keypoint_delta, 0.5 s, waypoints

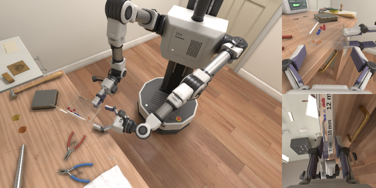R -154 679 467, -43 18 -88, 8 98 17, 26. L -127 681 400, -93 7 35, 35 0 94, 96. Camera 694, 8 78 62, 100 -10 0

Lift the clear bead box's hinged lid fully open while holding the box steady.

R498500495475506516475495513 L500500500500500500500500500
